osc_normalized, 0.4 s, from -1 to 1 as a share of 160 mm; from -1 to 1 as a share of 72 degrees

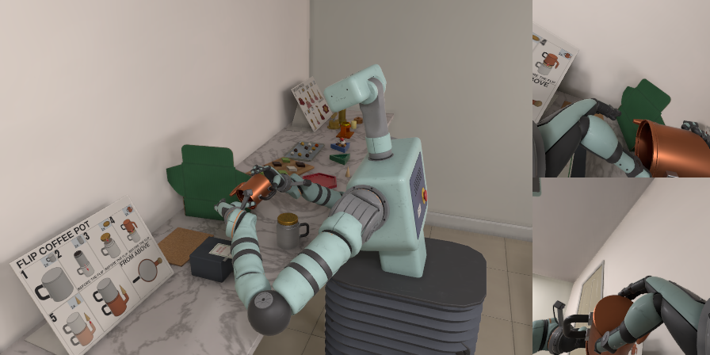R 430 5 244, -4 100 -1, 58 3 81, 68, tips 12 -2 105, 18 78 107, 2 79 105. L 468 112 216, 2 -98 -21, -99 -4 10, 81, tips 13 12 103, 18 -89 104, 4 -92 104. Base. Camera -120 1182 832, 38 -83 -40, -91 -40 -3

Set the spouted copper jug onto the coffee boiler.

[-0.032, -0.009, -0.003, -0.195, -0.066, 0.094, -0.33, 0.000, 0.000, 0.000, 0.000, 0.000, 0.000, 0.000, 0.000, 0.000, -0.290, -0.171, -0.425, -0.023, -0.033, 0.008, -1.00, 0.000, 0.000, 0.000, 0.000, 0.000, 0.000, 0.000, 0.000, 0.000, 0.000, 0.000, 0.000]
